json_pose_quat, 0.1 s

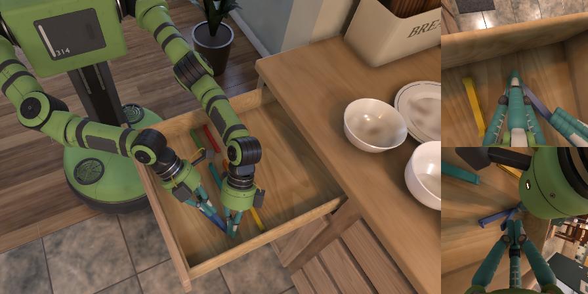R 690 163 68, 59 40 -70, 38 63 68, 2. L 751 199 22, 47 -30 -83, 16 -90 41, 2. Camera 956 23 843, -46 27 -85, 43 90 5
{"right": {"position": [0.690, 0.163, 0.068], "rotation": [0.232, 0.302, 0.872, 0.308], "gripper": 0.002}, "left": {"position": [0.751, 0.199, 0.022], "rotation": [0.188, 0.948, 0.129, 0.221], "gripper": 0.002}}

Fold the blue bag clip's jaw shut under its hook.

{"right": {"gripper": 0.000}, "left": {"position": [0.751, 0.199, 0.019], "rotation": [0.187, 0.948, 0.129, 0.221], "gripper": 0.000}}
